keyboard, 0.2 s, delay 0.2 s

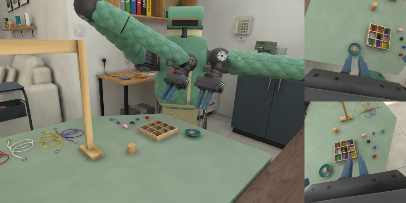R 63 254 874, -53 71 -47, -67 0 74, 18. L 201 258 769, -35 88 -31, -66 0 75, 20. Camera 373, 0 30 95, 100 -1 0

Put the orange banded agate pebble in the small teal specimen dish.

esc
